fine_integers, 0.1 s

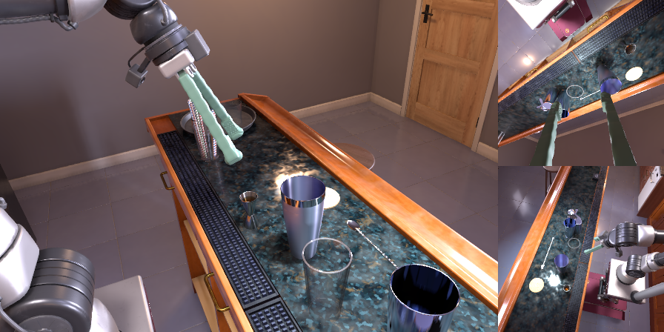R 364 24 350, 38 -24 -89, 38 92 -8, 79. Camera 199 -488 627, 30 80 -52, 92 -39 -7
36353,2400,35031,5010,26483,-2284,7900

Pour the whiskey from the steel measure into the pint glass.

37734,6992,32474,5639,25641,-2416,7900
